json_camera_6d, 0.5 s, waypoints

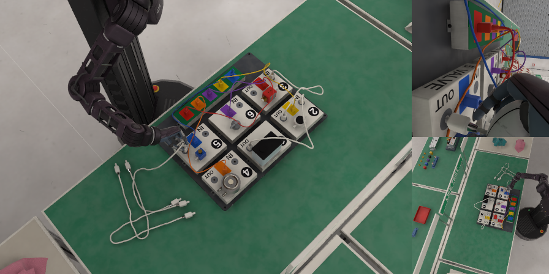R -80 31 1556, 64 64 42, 54 -77 35, 8, tips 10 25 104, 14 55 105, 6 38 53, -9 36 47, -18 35 43. Base. Camera 1486, -5 -44 -90
{"arm": {"position": [-0.080, 0.031, 1.556], "rotation": [-0.546, 0.001, 0.838, 0.537, -0.767, 0.351], "gripper": 0.008, "thumb": [0.010, 0.025, 0.104], "index": [0.014, 0.055, 0.105], "middle": [0.006, 0.038, 0.053], "ring": [-0.009, 0.036, 0.047], "little": [-0.018, 0.035, 0.043]}, "base": [0.000, 0.000, 0.000]}

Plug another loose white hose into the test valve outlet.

{"arm": {"position": [-0.081, 0.032, 1.555], "rotation": [-0.545, 0.003, 0.838, 0.537, -0.767, 0.352], "gripper": 0.002, "thumb": [0.013, 0.028, 0.105], "index": [0.013, 0.051, 0.105], "middle": [0.005, 0.037, 0.063], "ring": [-0.009, 0.034, 0.056], "little": [-0.018, 0.032, 0.050]}, "base": [0.000, 0.000, 0.000]}
